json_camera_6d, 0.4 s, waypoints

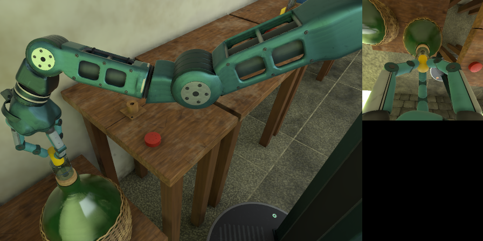R -303 69 577, -3 72 69, 91 -27 33, 20, tips 0 -17 151, 16 9 151, -16 9 152. Base. Camera 593, 3 -73 -69
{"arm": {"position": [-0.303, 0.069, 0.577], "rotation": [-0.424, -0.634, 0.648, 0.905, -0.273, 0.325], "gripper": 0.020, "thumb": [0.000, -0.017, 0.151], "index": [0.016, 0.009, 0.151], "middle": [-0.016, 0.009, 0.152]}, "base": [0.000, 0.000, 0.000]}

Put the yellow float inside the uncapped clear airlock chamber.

{"arm": {"position": [-0.304, 0.087, 0.594], "rotation": [-0.420, -0.636, 0.647, 0.907, -0.269, 0.324], "gripper": 0.006, "thumb": [0.000, -0.011, 0.149], "index": [0.007, 0.004, 0.147], "middle": [-0.007, 0.004, 0.147]}, "base": [0.000, 0.000, 0.001]}
